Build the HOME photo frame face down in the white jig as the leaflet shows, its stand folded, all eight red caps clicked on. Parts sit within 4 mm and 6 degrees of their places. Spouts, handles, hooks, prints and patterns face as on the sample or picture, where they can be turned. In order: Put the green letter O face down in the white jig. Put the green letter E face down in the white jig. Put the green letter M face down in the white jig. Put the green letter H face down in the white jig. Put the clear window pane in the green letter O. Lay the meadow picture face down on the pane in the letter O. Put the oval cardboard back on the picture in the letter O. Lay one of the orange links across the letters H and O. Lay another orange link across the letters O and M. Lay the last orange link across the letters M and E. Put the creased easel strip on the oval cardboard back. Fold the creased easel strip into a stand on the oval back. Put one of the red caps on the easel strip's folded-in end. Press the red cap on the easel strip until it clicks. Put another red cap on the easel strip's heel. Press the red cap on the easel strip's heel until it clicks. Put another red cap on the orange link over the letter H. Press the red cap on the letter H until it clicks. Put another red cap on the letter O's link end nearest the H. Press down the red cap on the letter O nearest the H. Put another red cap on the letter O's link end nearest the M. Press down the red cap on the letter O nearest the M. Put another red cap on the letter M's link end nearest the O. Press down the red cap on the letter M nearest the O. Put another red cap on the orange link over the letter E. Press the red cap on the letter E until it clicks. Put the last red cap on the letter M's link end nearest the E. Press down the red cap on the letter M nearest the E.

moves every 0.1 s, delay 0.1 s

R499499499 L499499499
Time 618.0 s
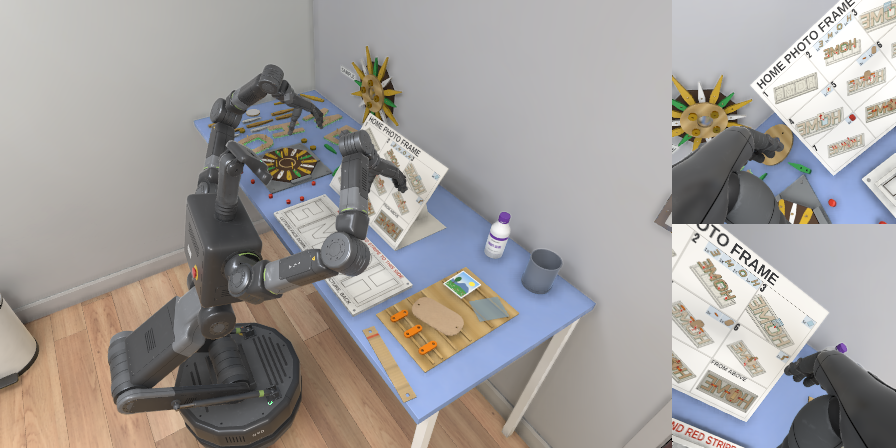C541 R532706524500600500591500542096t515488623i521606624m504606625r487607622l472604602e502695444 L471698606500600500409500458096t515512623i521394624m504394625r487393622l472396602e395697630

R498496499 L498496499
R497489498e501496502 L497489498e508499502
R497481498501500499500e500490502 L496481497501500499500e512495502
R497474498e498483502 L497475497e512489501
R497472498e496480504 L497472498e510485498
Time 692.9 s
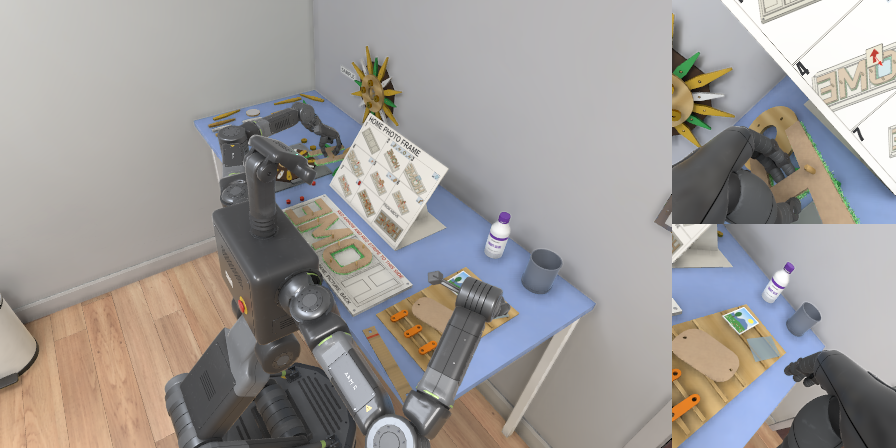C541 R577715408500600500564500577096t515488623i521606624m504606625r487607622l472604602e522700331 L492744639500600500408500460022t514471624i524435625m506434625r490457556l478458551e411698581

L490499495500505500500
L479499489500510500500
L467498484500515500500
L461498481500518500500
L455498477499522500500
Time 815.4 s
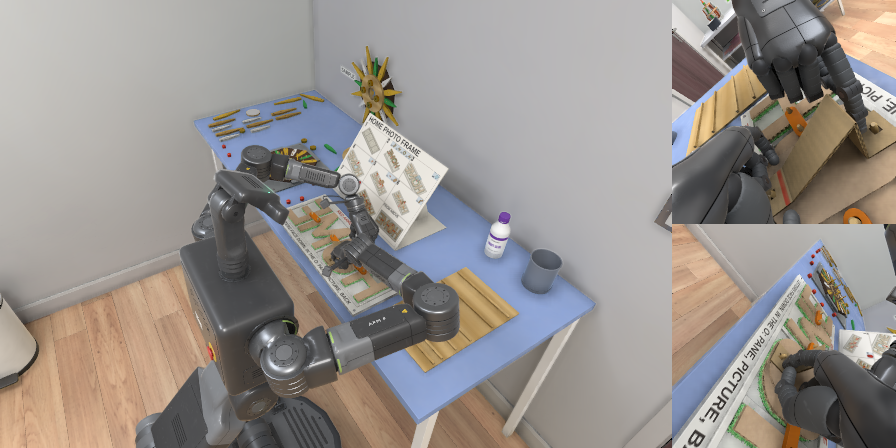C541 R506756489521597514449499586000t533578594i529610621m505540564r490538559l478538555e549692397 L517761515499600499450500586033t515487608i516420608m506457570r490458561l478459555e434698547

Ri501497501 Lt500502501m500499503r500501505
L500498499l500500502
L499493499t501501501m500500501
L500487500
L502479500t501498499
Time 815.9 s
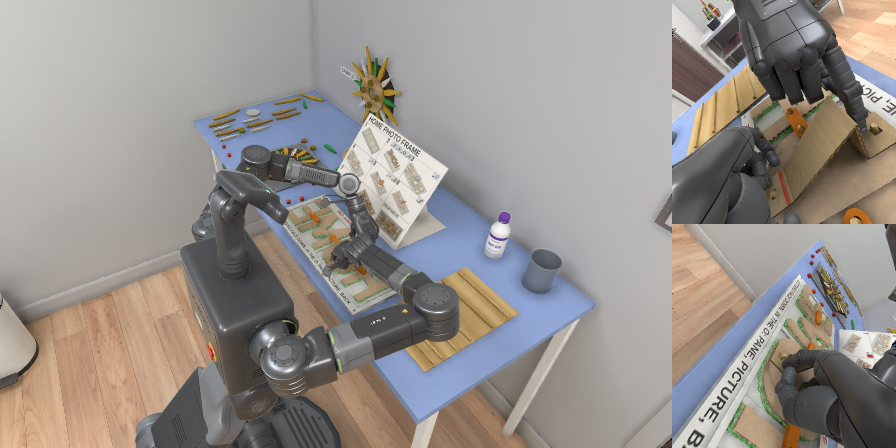C541 R506756489521597514449498586000t533578594i529610621m505540564r490538559l478538555e549692397 L517759515499600499450500586034t515488609i516422608m506456574r490460566l478460559e433697547

L504476501t501496498l501501501e501490499
L506474502e504488498
L508476503e505491498
L508478503e506493498
Ri500496501 L506485503e506495498
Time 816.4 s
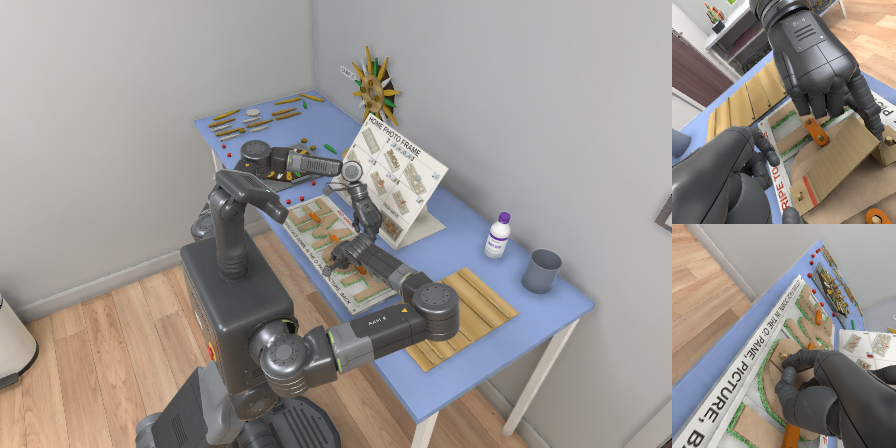C541 R506756489521597514449498586000t533578594i529610621m505540564r490538559l478538555e549692397 L520748517499600499449500586030t516484607i516422608m506456574r490460566l479461560e434693547

Le502497499
hold
hold
hold
hold
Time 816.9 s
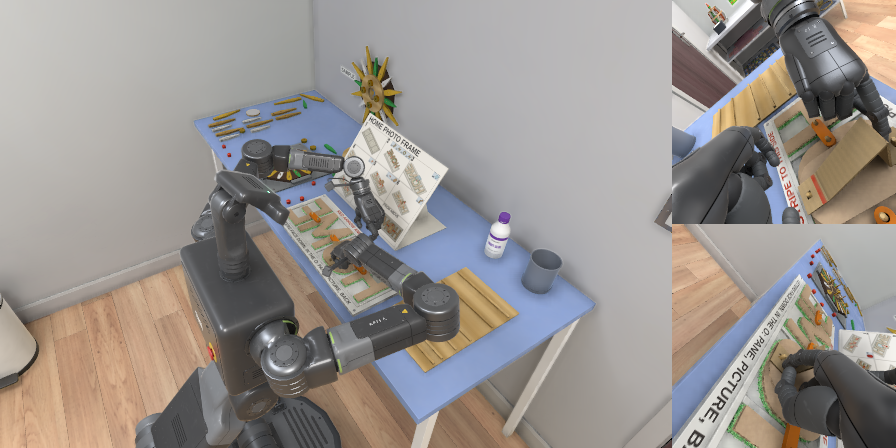C541 R506756489521597514449498586000t533578594i529609621m505540564r490538559l478538555e549692397 L521745518499600499449500586030t516484607i516422608m506456574r490460566l479461560e436692546

Lt501502503i500498504
Lt502508511i499490513
Lt501517515i499480515
Ri500496502 Lt498523512i500479510
Lt499519505i501488504
Ri500497502 Lt499509500i501494499
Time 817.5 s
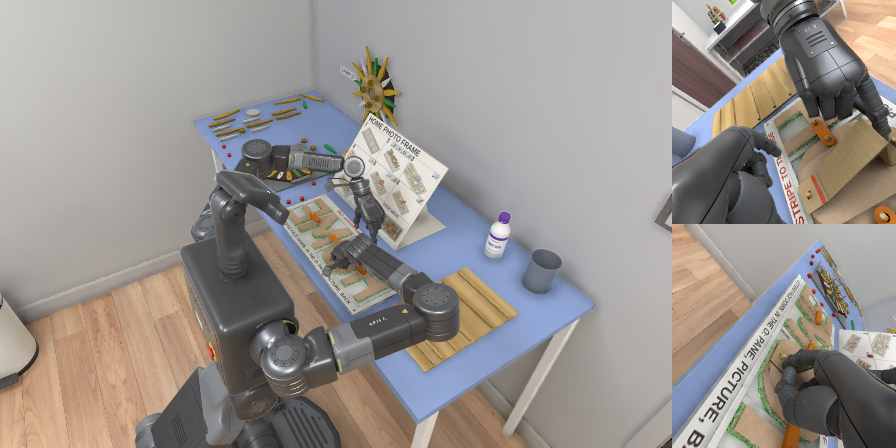C541 R506756489521597514449498586000t533578594i529609621m505540564r490538559l478538555e549692397 L521745518499600499449500586064t516506624i515398624m506456574r490460566l479461560e436692546

Lt499504499
hold
Ri500498501 Li500499500
Lt500497501i500506502
Ri500498500 L493499505500499500500t500491501i499515502
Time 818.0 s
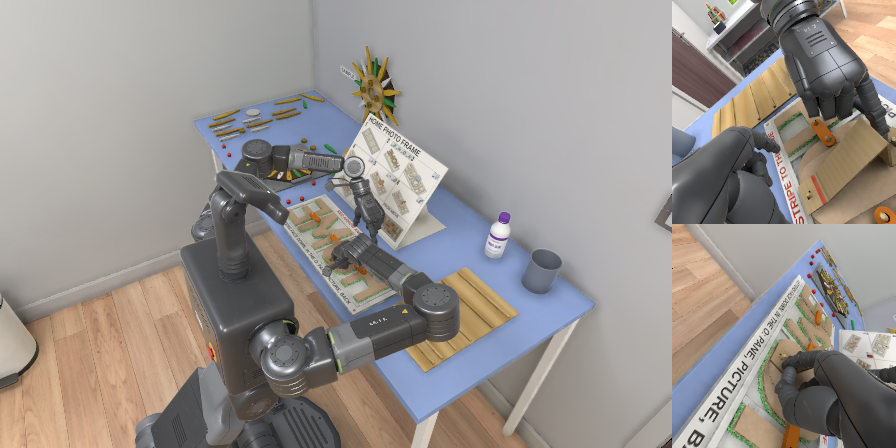C541 R506756489521597514449498586000t533578594i529610622m505540564r490538559l478538555e549692397 L521745518499600499450500586072t515512623i515394623m506456574r490460566l479461560e436692546

L485499513500497500500t500488501i499517501
Ri500498500 L476500523500495500500t500488500i500513500
Ri500497501 L470501528500493500500t500489500i500511500e466500505
L465501533500492500500t500487500i500513500
Ri500497501 L462501537500492499500t500487500i500512500
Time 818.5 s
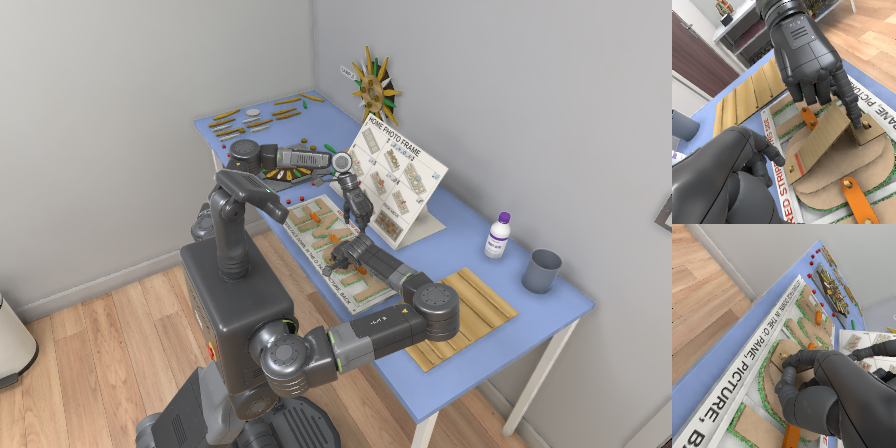C541 R506756489521597514449499586000t533578594i529610621m505540564r490538559l478538555e549692397 L511746528499600499443500582043t515495624i515417625m506456574r490460566l479461560e426693548

L459504540500491500500t500489500i500512500
L459502541501491500500t500490500i500505500
Ri501497501 L459501540501491501500t500491500i500505500
L459501539500491500500t500501500i500503500
L459501539500491500500t501494499i502512498m500500499r500499498l500499499
